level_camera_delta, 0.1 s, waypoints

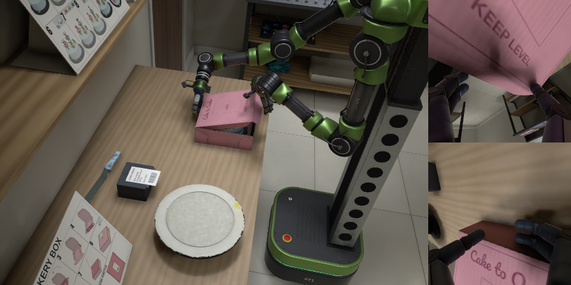R -26 1146 1438, -18 86 -47, 8 49 87, 44, tips 0 -31 130, 12 31 131, -12 30 131. L 261 1068 1447, 14 92 38, -49 -27 83, 106, tips 0 62 146, 12 -61 146, -12 -61 147. Base. Camera 1221, 4 68 74, 100 -5 0

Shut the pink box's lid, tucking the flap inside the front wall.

R500500500500500500501t500500499i500500500m500500500 L491506503501500500499t500500500i500500500m500501500 B500500500
